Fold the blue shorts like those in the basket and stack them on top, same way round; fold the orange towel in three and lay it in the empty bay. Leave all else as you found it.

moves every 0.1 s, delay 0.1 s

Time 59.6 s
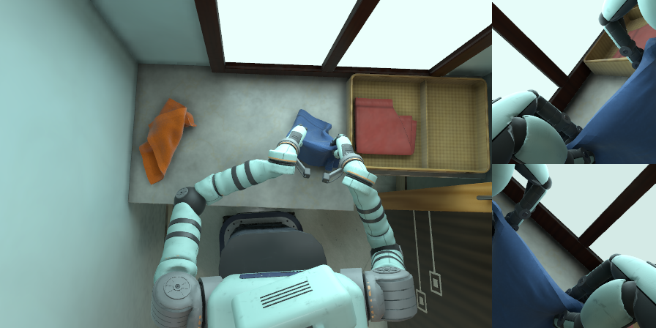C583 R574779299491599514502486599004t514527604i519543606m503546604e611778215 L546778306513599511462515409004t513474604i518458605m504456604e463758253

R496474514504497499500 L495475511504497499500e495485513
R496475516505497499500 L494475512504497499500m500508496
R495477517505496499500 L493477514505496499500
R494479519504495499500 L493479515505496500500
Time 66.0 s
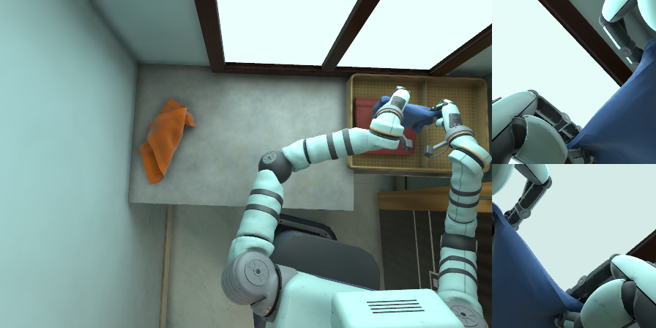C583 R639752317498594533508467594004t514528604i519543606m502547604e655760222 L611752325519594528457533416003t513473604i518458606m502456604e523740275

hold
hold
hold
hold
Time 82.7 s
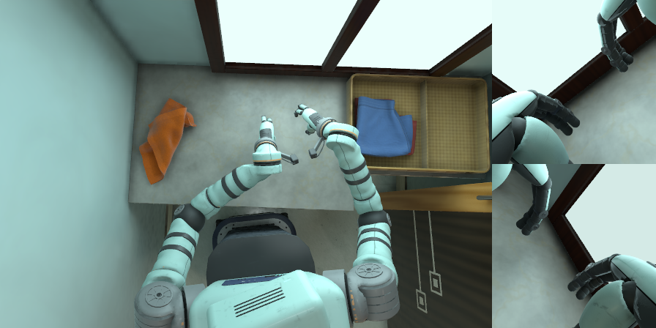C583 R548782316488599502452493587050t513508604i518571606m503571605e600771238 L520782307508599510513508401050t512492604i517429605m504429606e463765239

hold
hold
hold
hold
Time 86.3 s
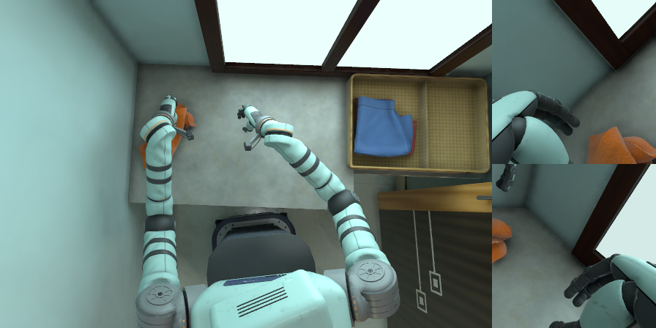C583 R497785317464593491473499596029t513518604i518560605m503560605e575765253 L448776322499600500506500400050t512492604i517429605m504429606e441767235

R458505502497506508500e486480521 L501492498
R459508503498506508500e483480519 L501492498
R461511504499505508500e477484513 L500492498
R462515504499505509500e470491503 L500493498
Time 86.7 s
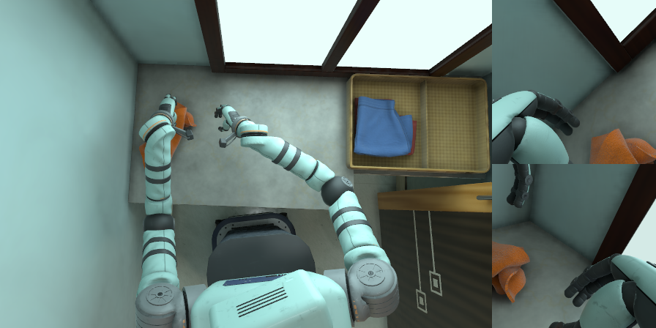C583 R479789319453588491482500598029t513518604i518560605m503560605e567757260 L448773321499600500506500400050t512492604i517429605m504429606e441767235

R464516504499506509500e465495497 L501493498
R472515503499505507500 L501494498
R481511502500503505500 L501495498
R490505501500502503500 L501496498
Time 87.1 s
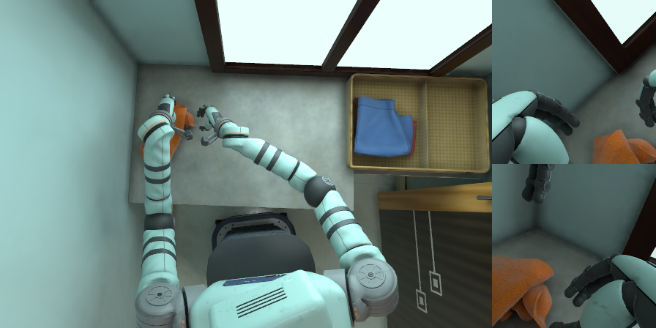C583 R465796321443582493488500599029t513518604i518560605m503560605e555756259 L448771321499600500506500400050t512492604i517429605m504429606e441766236

hold
hold
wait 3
R502498500 L502498499
R503498500
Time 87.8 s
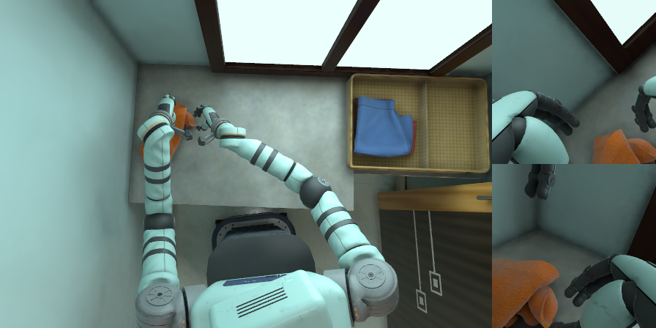C583 R464796321443582494489500599029t513518604i518560605m503560605e554755258 L449771320499600500506500400050t512492604i517429605m504429606e442766236

R502498499
hold
hold
R499501499
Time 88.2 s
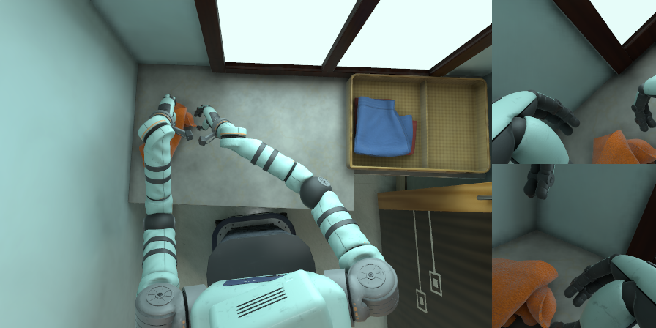C583 R465796321443582494489500599029t513518604i518560605m503560605e554755258 L449771321499600500506500400050t512492604i517429605m504429606e442766236

R497504499
R495507498
R493508498e490494502
R493509498e490490505
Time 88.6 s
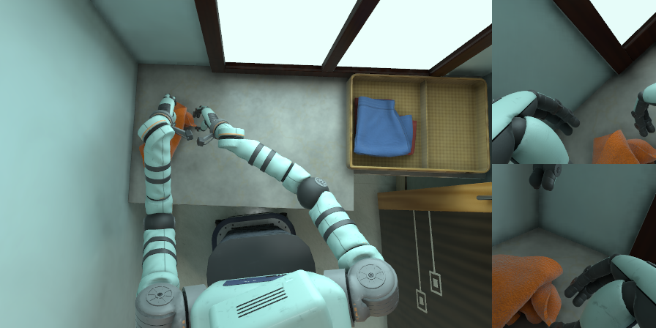C583 R462800321443582494489500599029t513518604i518560605m503560605e551754258 L449771320499600500506500400050t512492604i517429605m504429606e442766236

R493510498e488489504
R492510498e486489502
R493510498e484489501
R495507498e486490500
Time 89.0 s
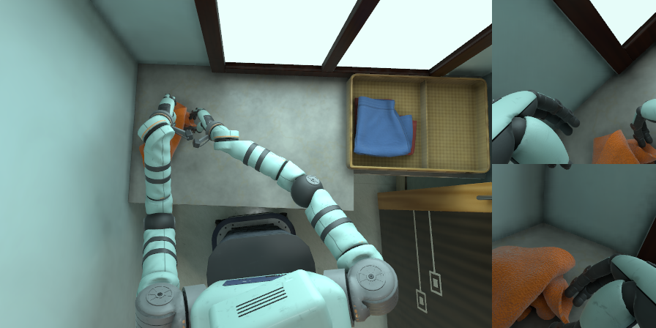C583 R458806320443582494489500599029t513518604i518560605m503560605e546750259 L449771321499600500506500400050t512492604i517429605m504429606e442766236

R497503498e488492499
R499501499e493496499
Re496498500
hold
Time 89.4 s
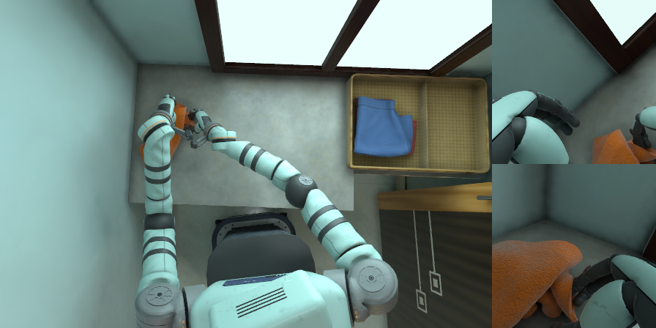C583 R457807320443582494489500599029t513518604i518560605m503560605e543748259 L449771320499600500506500400050t512492604i517429605m504429606e442766236

hold
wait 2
R501498497
hold
hold
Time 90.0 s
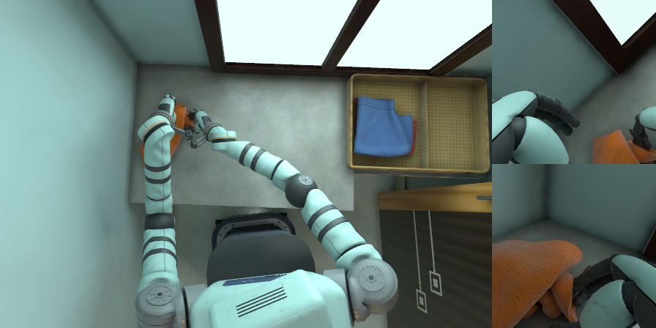C583 R457807320443582494489500599029t513518604i518560605m503560605e543748259 L449771320499600500506500400050t512492604i517429605m504429606e442766236

hold
R502498499t500504500i500495500m500495500
hold
R502498499t500504500i500495500m500495500
Rt500503500i500495500m500495500
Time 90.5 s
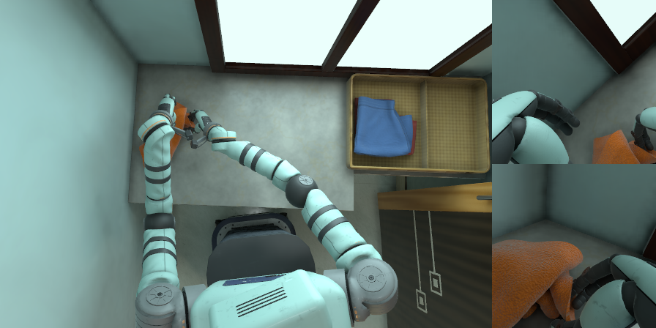C583 R457807320443582494489500599021t513522604i518556605m503555605e543748259 L449771321499600500506500400050t512492604i517429605m504429606e442766236

Rt500503500i500495500m500495500
Rt500503500i500495500m500495500
Rt500503500i500495500m500495500
Rt500504500i500495500m500495500
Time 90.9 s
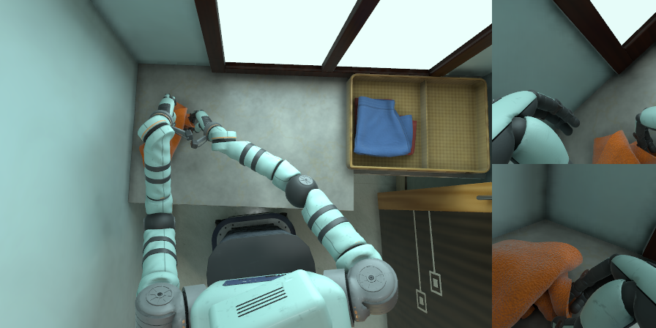C583 R457807320443582494489500599011t513525604i518549606m503549605e543748259 L449771321499600500506500400050t512492604i517429605m504429606e442766236

Ri500494500m500495500
Rt499504500i500494500m500495500
Rt499504500i500494499m500495500
Rt500504500i500493498m500495500
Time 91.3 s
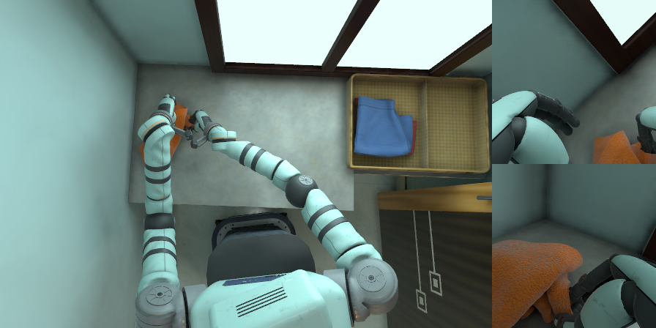C583 R457807320443582494489500599002t513529604i518544606m503543605e543748259 L449771321499600500506500400050t512492604i517429605m504429606e442766236

Rt500505500m500494500
Rt500506500
Rt500503499i499499500m501498499
Rt502517494i498490496m501493496
Rt504529486i497481490m502489493
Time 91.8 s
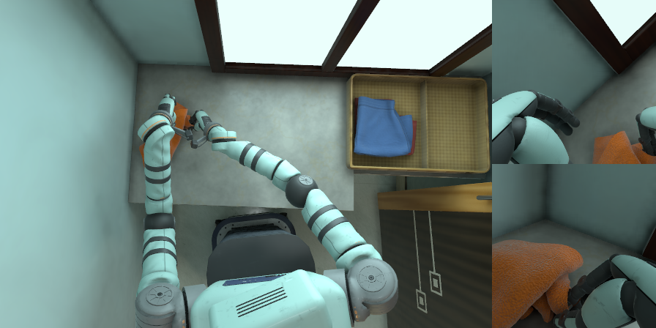C583 R457807320443582494489500599000t512530605i518542605m503540606e543748259 L449771320499600500506500400050t512492604i517429605m504429606e442766236

Rt505537480i497476486m502486491
hold
Rm502488493
R502497498i497477487
R506495498501500499500e508497506
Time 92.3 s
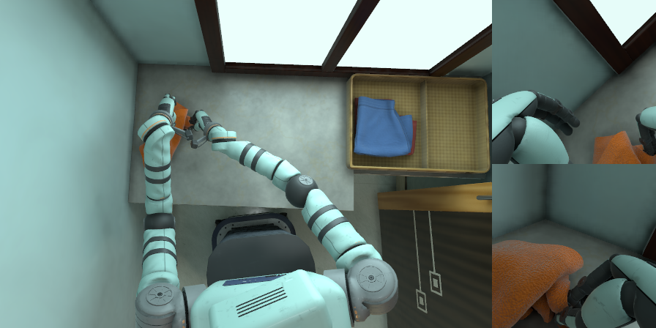C583 R457807320443582494489500599000t513532605i518541605m503539606e543749259 L449771320499600500506500400050t512492604i517429605m504429606e442766236

R512492497501500497500e517496512
R520487496501500494500m501488492
R526482495501500492500
R528480494503499493500
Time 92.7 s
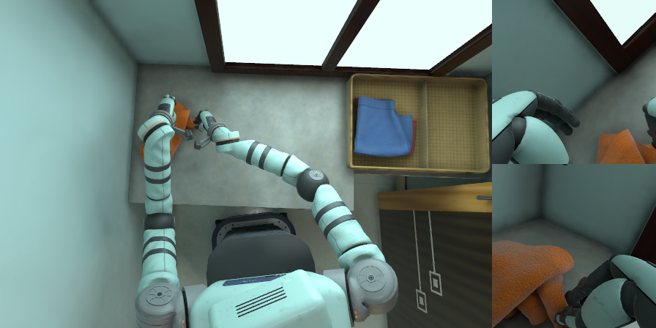C583 R467801319451587496489498599000t513532605i518541605m504538606e555748264 L449771321500600500506500400050t512492604i517429605m504429606e442766236

R528480494504498494500
R527479495504498494500 L501498499
R526479495504498494500
R525478495505498495500
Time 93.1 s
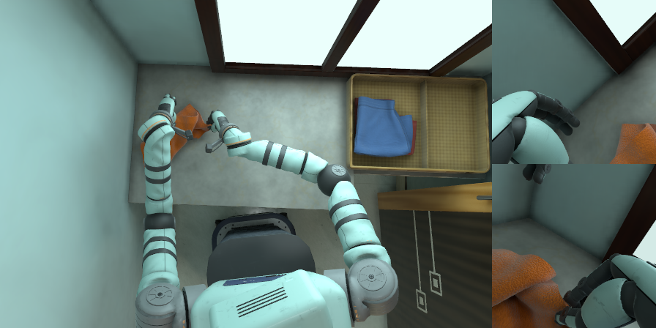C583 R477794317458591500487493599000t513532605i518541605m504538606e568749267 L449771321500600500506500400050t512492604i517429605m504429606e442766236

R525477495505498495500
R525476495505498494500
R523475494505498494500
R522474494505499495500
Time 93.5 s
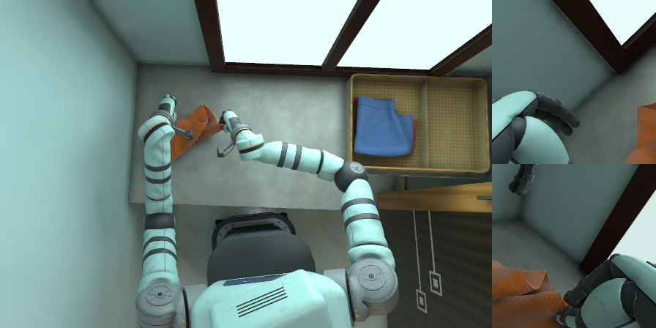C583 R488784316465594507483487598000t513532605i518541605m504538605e579747269 L449771321499600500506500400050t512492604i517429605m504429606e442766236

R521474494506500495500
R520473494506500496500
R520472494507500496500
R519472494507500496500e515489503
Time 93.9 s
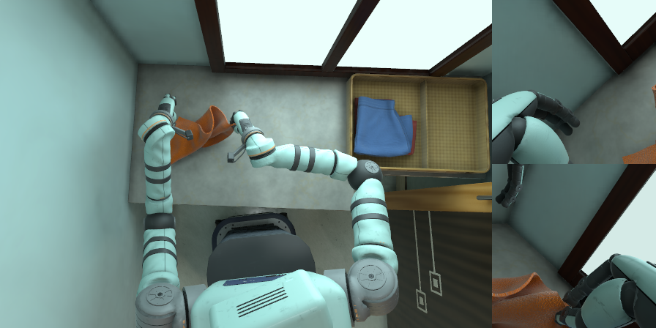C583 R497773314471594516482478596000t513532605i518541605m504538605e587744269 L449771321499600500506500400050t512492604i517429605m504429606e442766236

R517472493507500496500e514488504
R516472493507500496500e512489503
R516471493506500496500
R515469493506500496500
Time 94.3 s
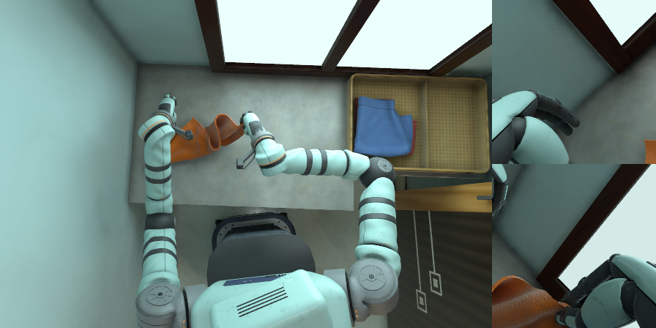C583 R505761311477594526480470593000t513532605i518541605m504538605e593739271 L449771321499600500506500400050t512492604i517429605m504429606e442766236

R514469494507500496500
R511474494506500497500
R508481495504501498500
R504489497
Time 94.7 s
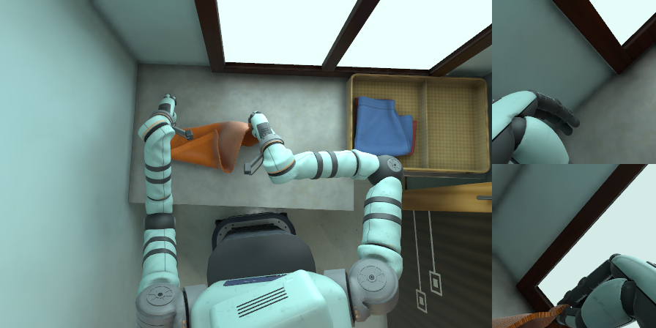C583 R510750309481592534479463590000t513532605i518541605m504538605e596736271 L449771321499600500506500400050t512492604i517429605m504429606e442766236

R501495499501500499500
hold
hold
hold
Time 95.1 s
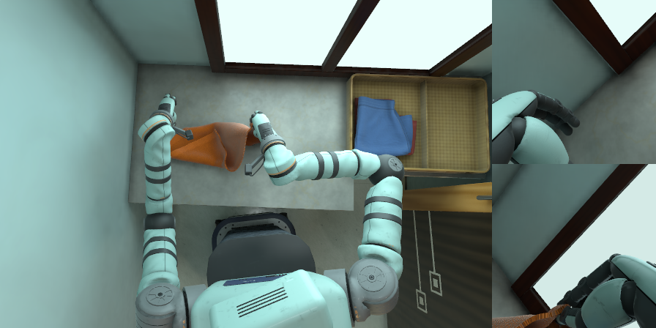C583 R510750309482592534479462590000t513532605i518541605m504538605e596735272 L449771321499600500506500400050t512492604i517429605m504429606e442766236

hold
hold
R499499499
hold
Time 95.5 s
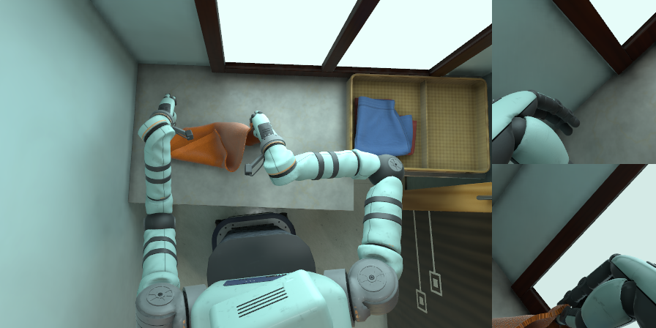C583 R510750309482592534479462590000t513532605i518541605m504538605e596735272 L449771321499600500506500400050t512492604i517429605m504429606e442766236

hold
hold
hold
hold
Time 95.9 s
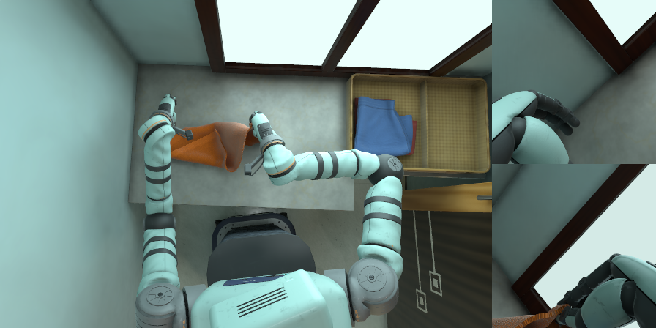C583 R510750309482592534479462590000t513532605i518541605m504538605e596735272 L449771321499600500506500400050t512492604i517429605m504429606e442766236

hold
hold
hold
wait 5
B500498499
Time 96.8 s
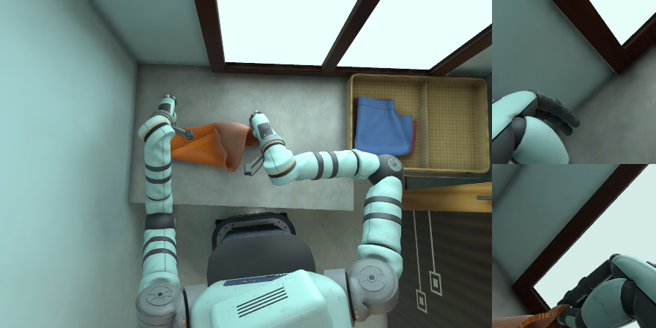C583 R510750309482592534479462590000t513532605i518541605m504538605e596735272 L449771321499600500506500400050t512492604i517429605m504429606e442766236

B499488495
B498473490
B497460485
B497455482
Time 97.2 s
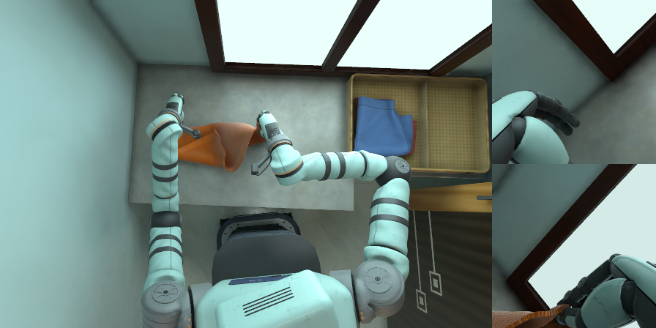C583 R522750310483592535481462591000t513532605i518541605m504538605e609735269 L462771323500600500503500400050t512492604i517429605m504429606e454766239

B497458484
B498470489
B499487495
R489498499500500499500
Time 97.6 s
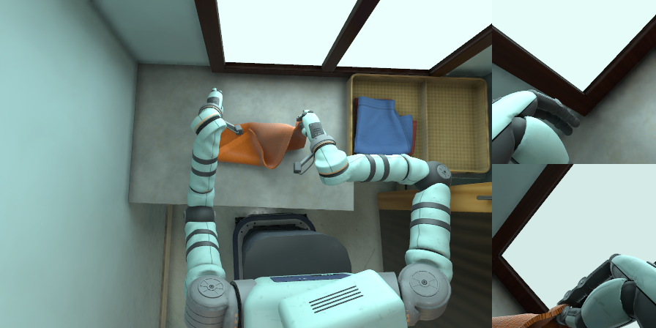C583 R544750310483592535485462591000t513532605i518541605m504538605e624735267 L484770325498600500499500400050t512492604i517429605m504429606e469766241

hold
hold
hold
hold
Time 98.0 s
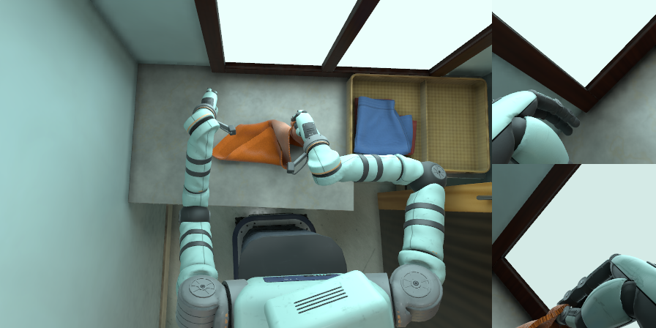C583 R540750310484592535484462591000t513532605i518541605m504538605e625735267 L480771325500600500500500400050t512492604i517429605m504429606e468766241

hold
hold
hold
hold
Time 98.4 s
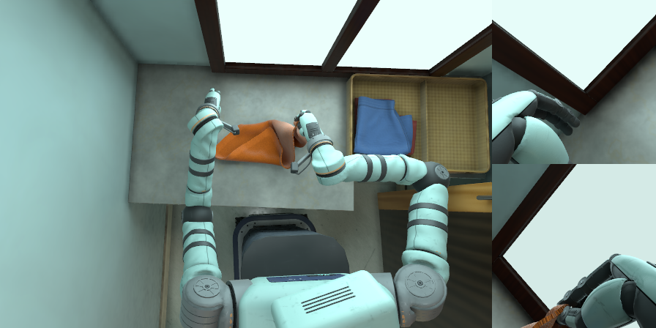C583 R541750310483592535484462591000t513532605i518541605m504538605e625735267 L481771325499600500500500400050t512492604i517429605m504429606e468766241

hold
hold
hold
hold
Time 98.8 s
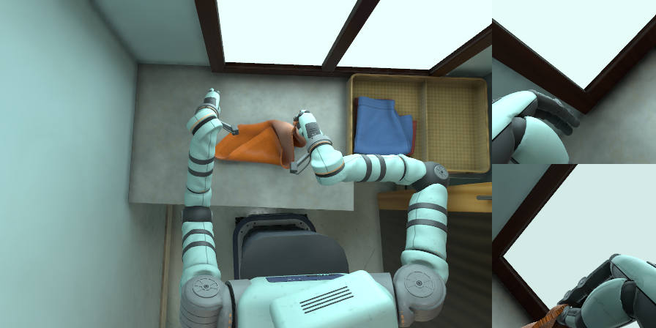C583 R541750310483592535484462591000t513532605i518541605m504538605e625735267 L481771325499600500500500400050t512492604i517429605m504429606e468766241

R497492498502500500500
R493484497503500500500
R490475495505499500500
R488469494507499500500
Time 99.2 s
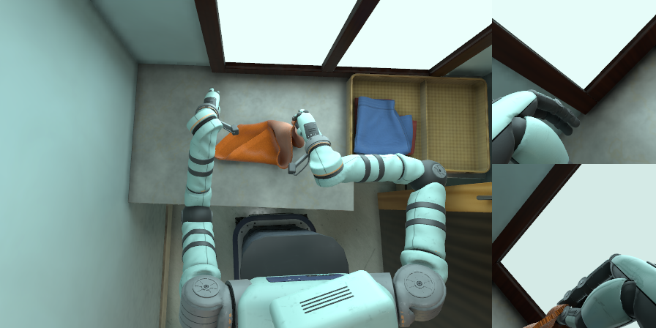C583 R538744310483590539484458589000t513532605i518541605m504538605e622734269 L481771325499600500500500400050t512492604i517429605m504429606e468766241

R487466495508499500500e485487510
R488465495507499500500e487485509
R490465495507499500500e488485508
R493464496508499500500
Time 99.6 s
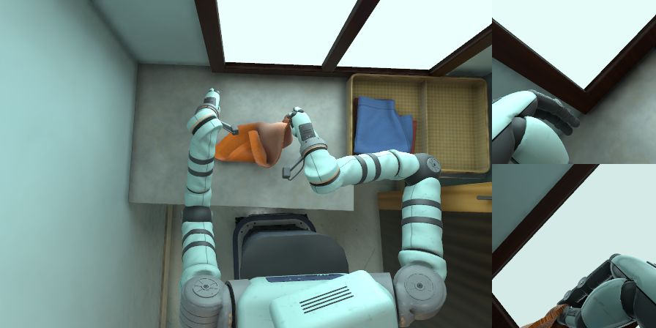C583 R533729308483586549482449584000t513532605i518541605m504538605e615728272 L481771325499600500500500400050t512492604i517429605m504429606e468766241

R496464497508499500500
R498463497508499500500
R500464498508499501500
R501464498508499501500e500481504
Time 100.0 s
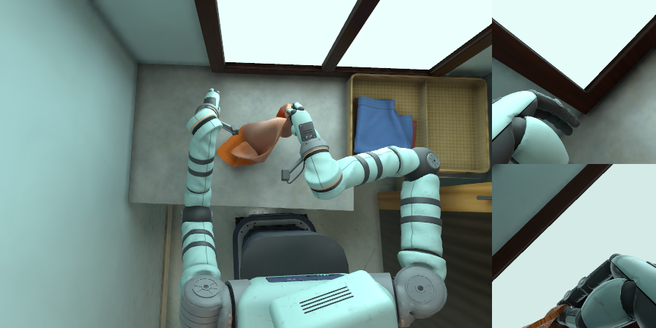C583 R532711308481578559481438576000t513532605i518541605m504538605e612722275 L481771325499600500500500400050t512492604i517429605m504429606e468766241

R501463498508499501500e500479504
R500463497508499501500e499481504
R500464498508500501500e498482503
R501465498507500500500
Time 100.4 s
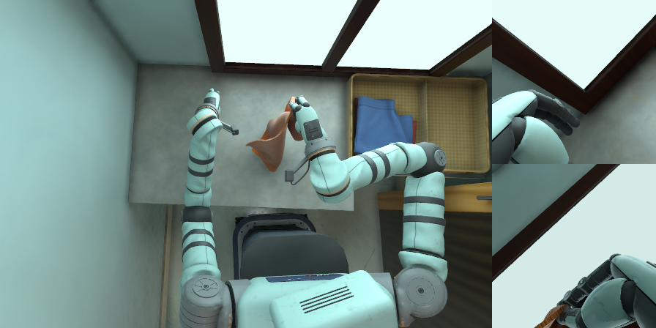C583 R532696308480571568482429568000t513532605i518540605m504538605e612713277 L481771325499600500500500400050t512492604i517429605m504429606e468766241

R501471498506500500500
R501479498505500501500
R501488498
hold
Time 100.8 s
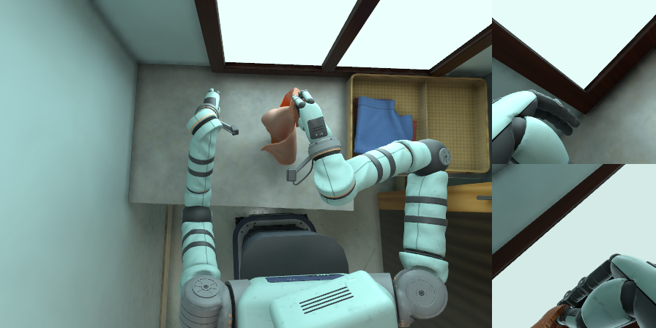C583 R532688308480567571482426564000t513532605i518540605m504538605e611708277 L481771325499600500500500400050t512492604i517429605m504429606e468766241

R500499499
hold
hold
hold
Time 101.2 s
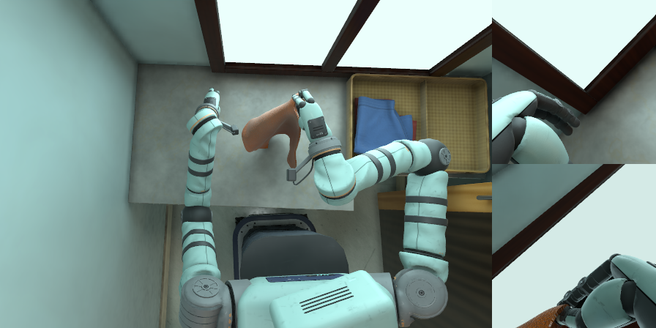C583 R532689308480567571482426564000t513532605i518540605m504538605e611708277 L481771325499600500500500400050t512492604i517429605m504429606e468766241

R501498498
hold
hold
R501499498
